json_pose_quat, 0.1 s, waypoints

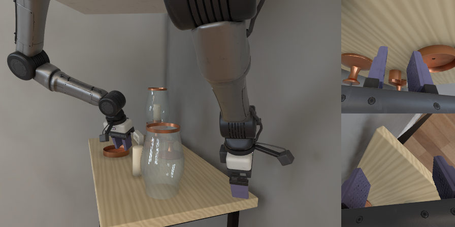R 35 -301 92, 39 -16 -91, -89 18 -41, 94. L 271 106 81, 31 -10 -94, 30 95 0, 32. Base. Camera -573 -208 351, 97 16 -16, 16 -99 2
{"right": {"position": [0.035, -0.301, 0.092], "rotation": [0.104, -0.611, 0.762, -0.189], "gripper": 0.094}, "left": {"position": [0.271, 0.106, 0.081], "rotation": [0.165, 0.151, 0.974, -0.026], "gripper": 0.032}, "base": [0.000, 0.000, 0.000]}

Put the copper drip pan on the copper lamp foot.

{"right": {"position": [0.036, -0.301, 0.092], "rotation": [0.104, -0.610, 0.763, -0.187]}, "left": {"position": [0.300, 0.121, 0.075], "rotation": [0.164, 0.145, 0.975, -0.028]}}
